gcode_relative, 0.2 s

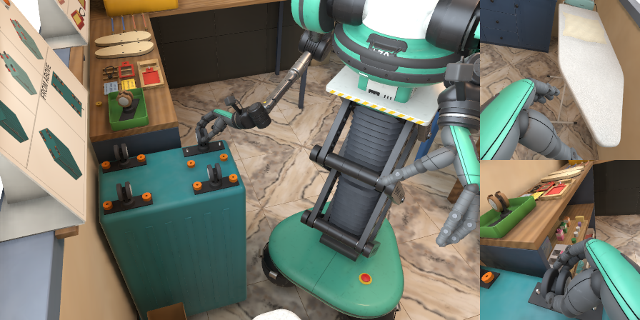R 238 -472 772, 61 -46 -64, -58 -81 3, 36, tips 15 20 124, 24 72 126, 7 69 126, -10 43 56, -22 42 51. L 483 211 1109, 59 -40 -70, -36 -91 21, 96, tips 15 12 123, 21 -106 124, 4 -106 125, -13 -107 122, -28 -104 102. Base. Camera 944 232 1568, -58 -45 -68, -60 80 -2

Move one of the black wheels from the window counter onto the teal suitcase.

T1 G91 G1 X0.0 Y0.0 Z0.0 A0.0 B0.0 C0.0 S40.0
T1 M100 (thumb) 0.0 -3.0 0.0
T1 M100 (index) 0.3 2.0 -0.1
T1 M100 (middle) 0.1 2.9 0.3
